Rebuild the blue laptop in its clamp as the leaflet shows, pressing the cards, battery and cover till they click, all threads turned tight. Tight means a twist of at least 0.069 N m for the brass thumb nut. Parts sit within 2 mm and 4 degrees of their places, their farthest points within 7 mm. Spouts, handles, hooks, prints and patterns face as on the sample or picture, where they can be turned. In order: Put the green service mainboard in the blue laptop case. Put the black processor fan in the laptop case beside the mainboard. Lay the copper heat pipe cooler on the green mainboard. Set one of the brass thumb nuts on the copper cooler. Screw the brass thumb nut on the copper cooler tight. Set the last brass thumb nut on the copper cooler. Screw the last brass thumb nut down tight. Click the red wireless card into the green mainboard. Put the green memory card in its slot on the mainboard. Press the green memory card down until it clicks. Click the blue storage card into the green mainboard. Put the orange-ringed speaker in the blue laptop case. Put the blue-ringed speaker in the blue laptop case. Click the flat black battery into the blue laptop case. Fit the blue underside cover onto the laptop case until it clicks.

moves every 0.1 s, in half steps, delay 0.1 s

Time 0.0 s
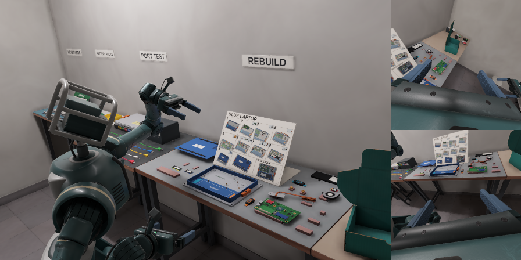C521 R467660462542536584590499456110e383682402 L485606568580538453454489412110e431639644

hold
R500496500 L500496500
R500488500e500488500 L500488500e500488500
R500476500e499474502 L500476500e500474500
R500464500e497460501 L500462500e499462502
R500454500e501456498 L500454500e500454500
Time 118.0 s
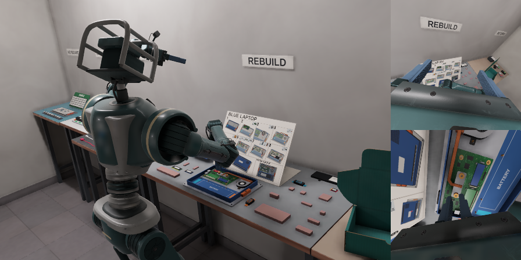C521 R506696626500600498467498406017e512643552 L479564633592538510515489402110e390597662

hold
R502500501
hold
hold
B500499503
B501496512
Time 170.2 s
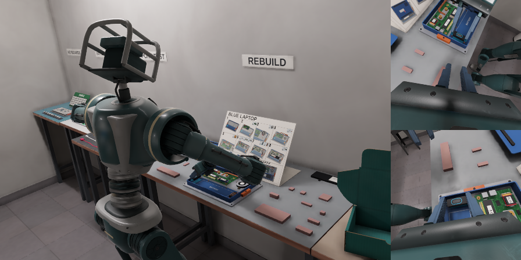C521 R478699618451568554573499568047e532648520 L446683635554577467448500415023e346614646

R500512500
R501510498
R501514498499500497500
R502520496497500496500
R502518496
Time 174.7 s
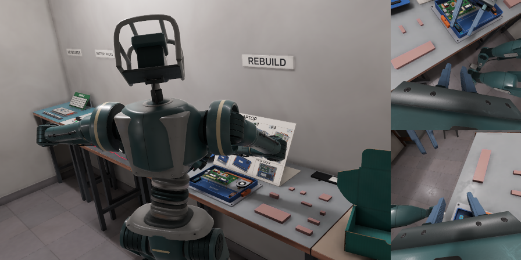C521 R463693616430568521528499596052e560646559 L427683614563577499498500400023e336614573

B501488524
B500494513
hold
hold
hold
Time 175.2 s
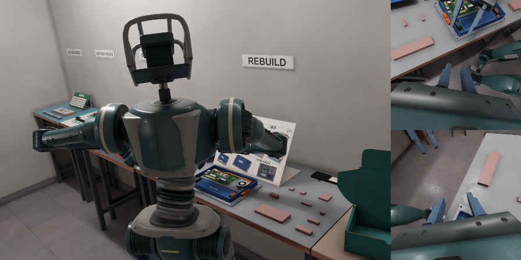C521 R461693615429568516521499598052e562646565 L425683610563577504506500400023e337614562

hold
R513478495500502500540
R530460488499502497500
R571464475498506495500
R606482461499510493500
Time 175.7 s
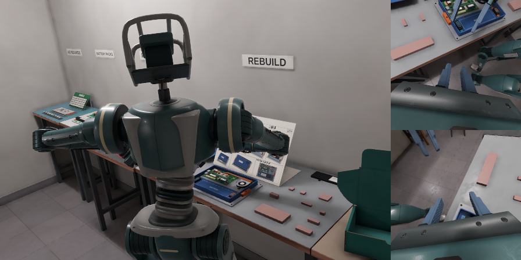C521 R464688614429569517522499598067e566644564 L425683610563577503506500400023e337614562

R626494453497512492500
R629500452497512492500
R629502452495512491500
R629504452495514491500
R629504452495514491500
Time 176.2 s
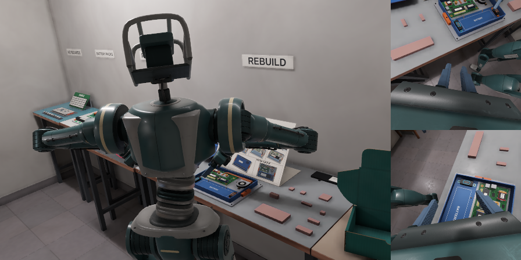C521 R495686602437574522532499595092e588633543 L425683610563577503506500400023e337614562

R629504452496514489500
R630502453495514488500
R629502452494514490500
R629502452494514490500
R629502452494514490500
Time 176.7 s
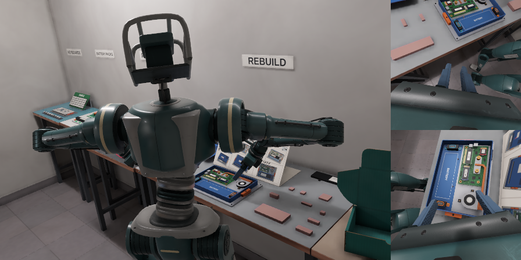C521 R530686589447581527544499590092e599616516 L425683610563577503506500400023e337614562

R630502453494514490500
R631504456494514490500
R633504470494514490500
R636502487494514490500
R635500511494514490500
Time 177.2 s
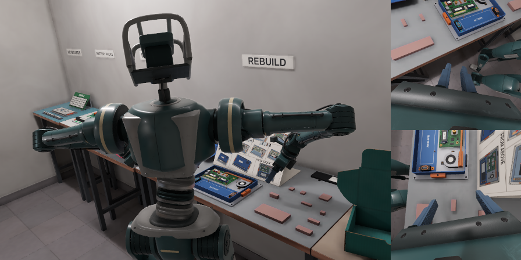C521 R565687577458586528556500583092e598599498 L425683610563577503506500400023e337614562

R636502527494514490500
R633502534493514492500
R632502536491514491500
R633500537494514490500
R632506536494514490500
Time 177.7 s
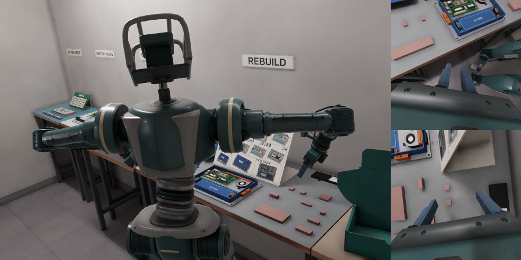C521 R600686582468591528566500575092e599603503 L425683610563577503506500400023e337614562

R620532533493512492500e501548574
R598558528493510492500
R559570520495508493500
R521568506
R504544502499502497500
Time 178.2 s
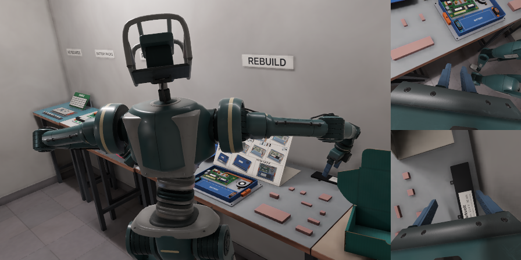C521 R628696589476594525573501568092e598616520 L425683610563577503506500400023e337614562

hold
hold
hold
hold
hold
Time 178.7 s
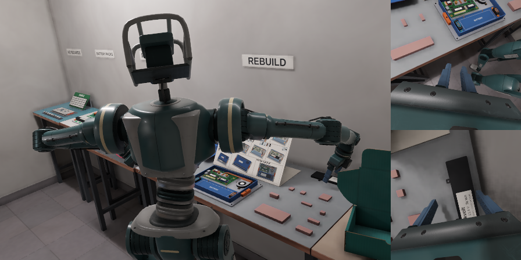C521 R628701589477594525574500567092e598619522 L425683610563577503506500400023e337614562

hold
R506502505500498500500
R511506510
R507512508500498500500
R503516504
R500518500
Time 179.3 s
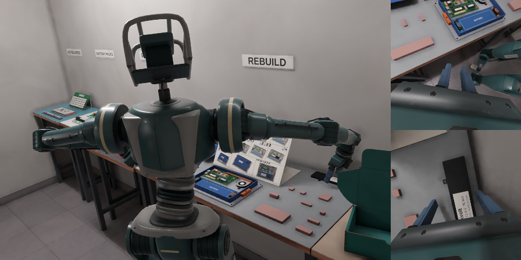C521 R629703591477594525573500568092e597620525 L425683610563577503506500400023e337614562

R500518500
R500514500
R500508500
hold
hold
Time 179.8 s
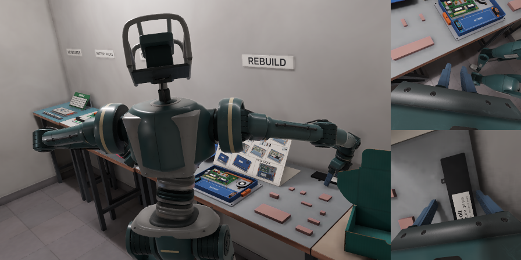C521 R630706591477594525573500568092e596623527 L425683610563577503506500400023e337614562

hold
R500500500500500500460
R500500500500500500460
R500500500500500500460
R500500500500500500464
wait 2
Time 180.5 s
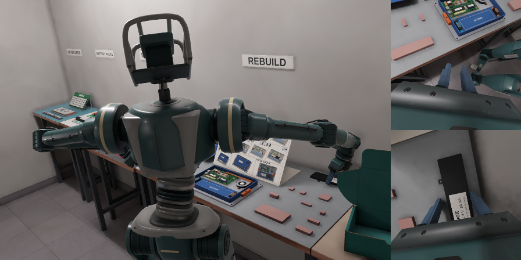C521 R630707591477594525573500568062e596623527 L425683610563577503506500400023e337614562

hold
hold
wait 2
R500472500500506500500
R498444499500516500500
R485424495500534500500
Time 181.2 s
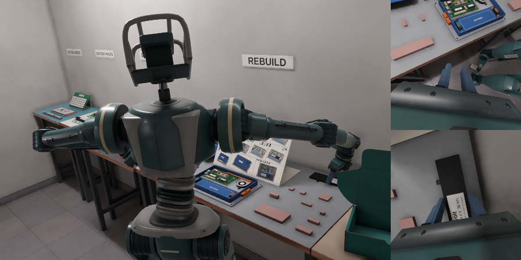C521 R629705591477594525574500567054e597622526 L425683610563577503506500400023e337614562

R466422488500548500500
R449434481500556500500
R430462474502560501500
R416488472501562503500
R412498470501560503500
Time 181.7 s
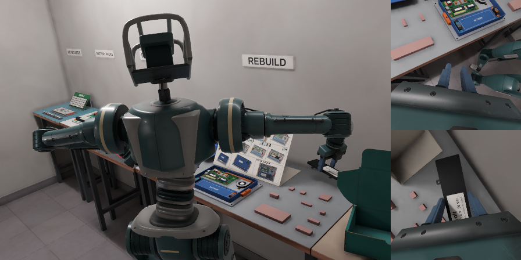C521 R620689587492594532595498530054e599606506 L425683610563577503506500400023e337614562

R417498470501558503500
R419498469501558503500
R421498470499558502500
R421500470499560502500
R424500469501562503500
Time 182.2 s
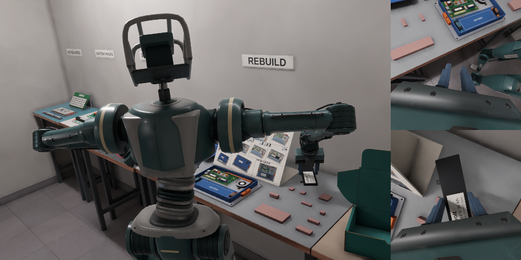C521 R599688579510594533597498477054e597599497 L425683610563577503506500400023e337614562

R420500467501564503500
R410500465499570502500
R401500462500574500500
R389500472500580500500
R377502486500586500500e497602623
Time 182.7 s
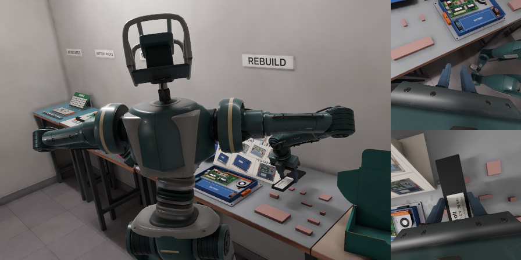C521 R576689570527594522567499426054e599604502 L425683610563577503506500400023e337614562

R372504510500584500500e475620655
R375506532500578500500e447618661
R394506534500558500500e438594630
R420504527500534500500e445562589
R454502515500516500500
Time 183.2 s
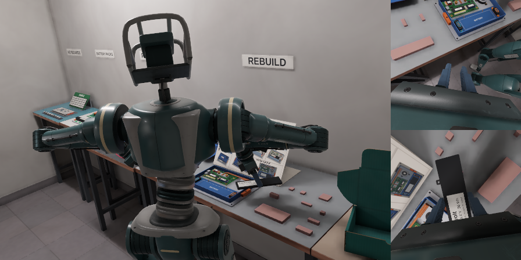C521 R544690574536593501504500400054e590632538 L425683610563577503506500400023e337614562

hold
R497498501
hold
hold
B500502499
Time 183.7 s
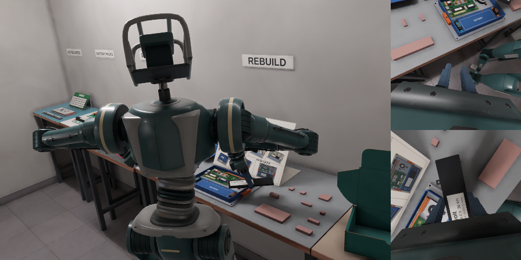C521 R538690576536593499497500400054e586636544 L425683610563577503506500400023e337614562

B501505496
B502508492
B503512488
B503516484
B504519481
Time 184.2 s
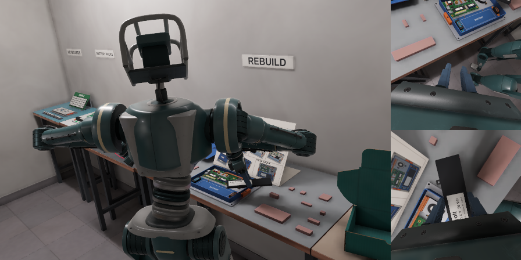C521 R536690575535594498494500400054e583636543 L424683613563577502503500400023e335614566

B504522477
B505526475
B506529472
B507531469
B508533467
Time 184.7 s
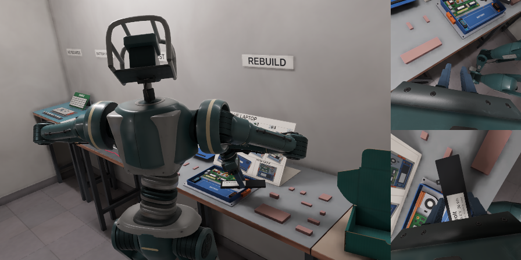C521 R529690574535593494485500401054e574636537 L421683622563577496494500400023e328614583

B508535465
B508536464
B508537462
B509539462
B509540461
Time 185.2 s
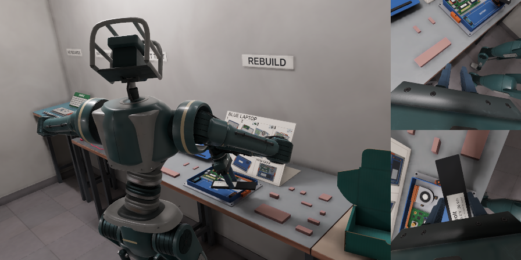C521 R518690574534594490472500404054e559636531 L418683635562577488481500402023e321614608

B509539461
B509539461
B508538462
B508537463
B508536464
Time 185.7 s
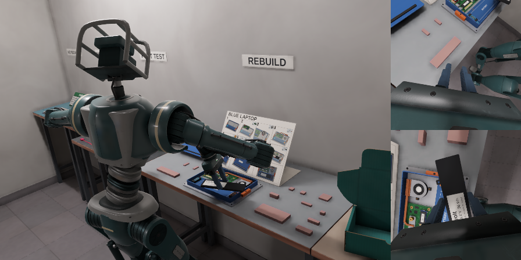C521 R507690575532593485459500409054e541636527 L417683650560577479467500406023e317614637

B508535466
B507533467
B506530470
B506527473
B505524476
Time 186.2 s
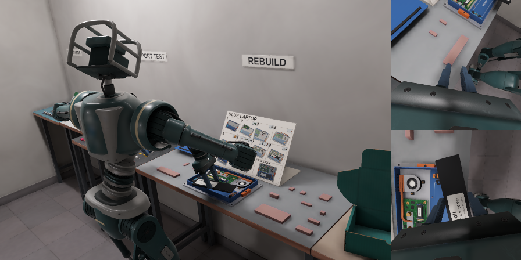C521 R498690577530593481448500415054e525636526 L417683663557577472456500410023e317614663

B505521478
B504518482
B503515485
B502511489
B501507493
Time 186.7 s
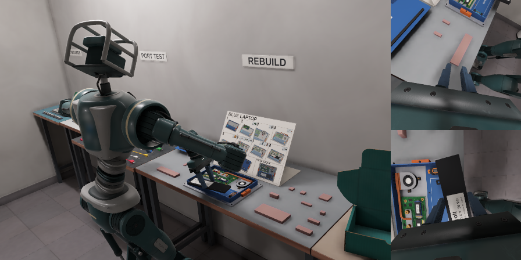C521 R493690579529593479442500419054e516636526 L419683670554577468450500414023e319614678

B501504497
hold
hold
hold
R504504515500506500500
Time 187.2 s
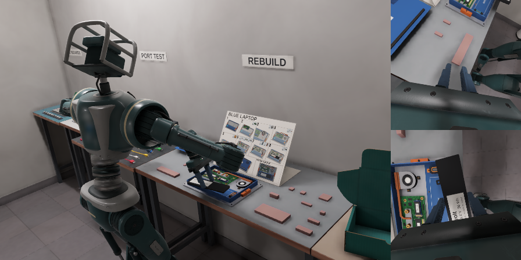C521 R492690579529593479441500419054e514636526 L419683671554577467449500414023e319614681

R510510534500512500500
R518518554500518500500
R523522565503522499500
R520520559503520499500
R514514545503514499500
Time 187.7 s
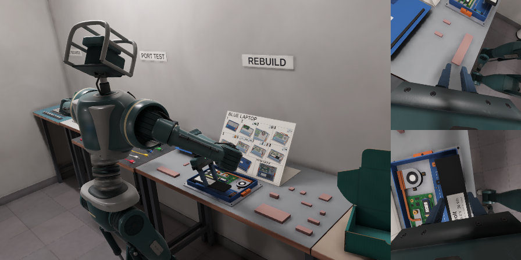C521 R496695591525594475430500428054e513640535 L419683671554577467449500414023e319614681

R506506523
R503502508500502500500
hold
hold
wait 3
R500502500498500499500
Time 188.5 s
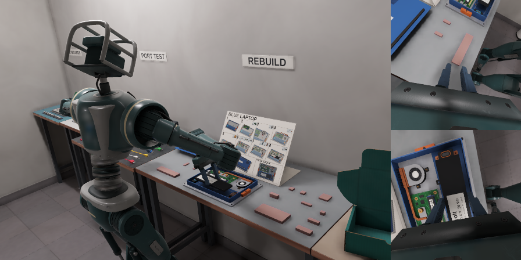C521 R498696595524594475427500432054e512641540 L419683671554577467449500414023e319614681

R500508500
R499518502498498499500
R500526500
R500524500
R500516500
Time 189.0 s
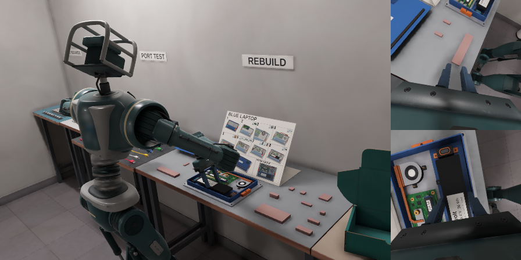C521 R498701595525593474428500431054e512643540 L419683671554577467449500414023e319614681

R499510502
R500508500
R499514497
R498522495499500502500
R496528494501500503500
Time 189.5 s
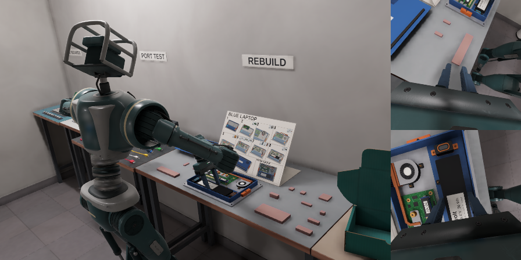C521 R498704595524593474428500431054e511644540 L419683671554577467449500414023e319614681

R497534492
R495536491501500503500
R495532491
R498518495502500501500
R499504497501500498500
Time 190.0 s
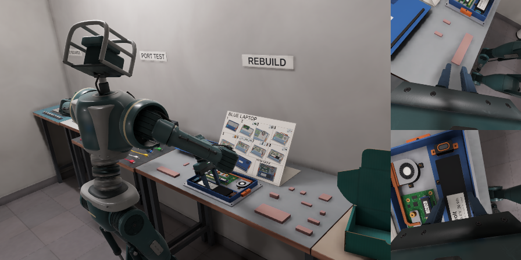C521 R498704596524593474428499431054e511644540 L418683671554577467449500414023e319614681

R499500497
hold
hold
hold
R500498500500500500500
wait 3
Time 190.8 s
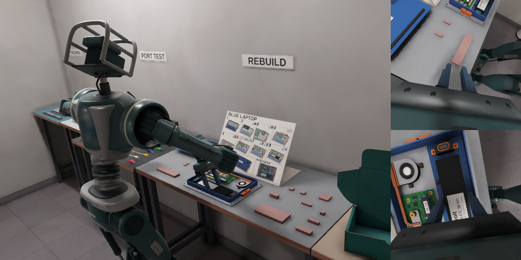C521 R498704596524593474428499431054e511644540 L419683671554577467449500414023e319614681

R500500500500500500510
R500500500500500500503
hold
R500496500
R501490498
R501476498
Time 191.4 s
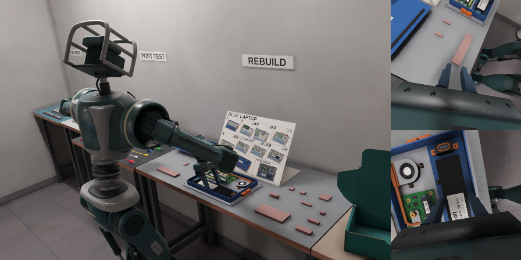C521 R498704596524593474428499431057e511644540 L419683671554577467449500414023e319614681

R500464500
R500470500
hold
hold
hold
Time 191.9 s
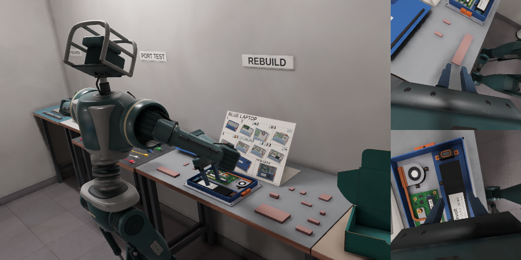C521 R498697595524593474428499431057e512642540 L419683671554577467449500414023e319614681

R505478498498492499500 L522504511
R512458493497476496500 L547506521500504500500
R537458480495446493500 L579510535500510500500
R555472469494418490500 L597514543502514501500
R566484466494402486500 L607514546502516501500
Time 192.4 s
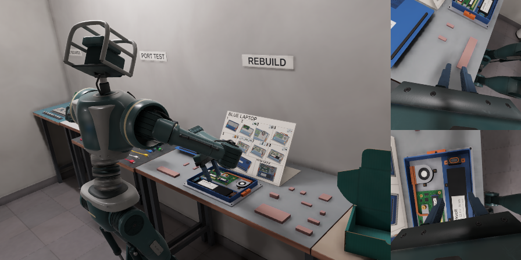C521 R500692594529593476437500422057e515637537 L425684674554577466447499415023e326627682

R563494467496398485500 L606514548501516503500
R560500469499398484500 L606514548502518501500
R557500470501398485500 L606514548502518501500
R552498472504400487500 L604518547502516501500
R546498474508402488500 L598520546502514501500
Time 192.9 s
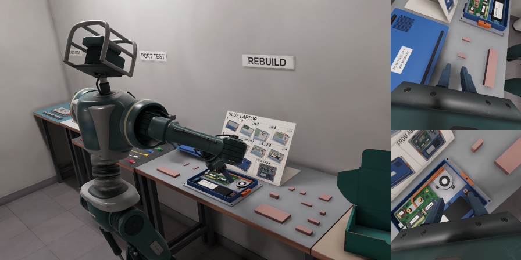C521 R518689585549586514530498405057e515621509 L456688688546578457433499426023e360644686

R537500478509414491500 L567524531502510501500
R529500481508430493500 L536526518
R523500485509438495500 L516530512503500499500
R520498487508448497500 L511520510
R519498489508460497500 L504510504
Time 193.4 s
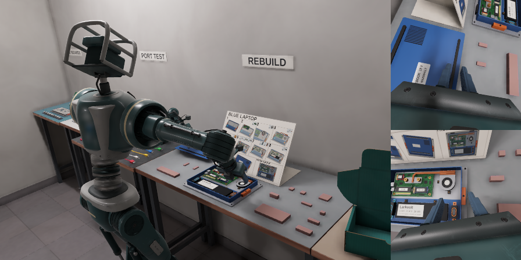C521 R528689579531581550586498449057e504607487 L471695695542578454427498431023e383643685

R513498491505468498500
R511498492504470497500
R511500492504470497500
R512500490505470498500
R512500490504470500500
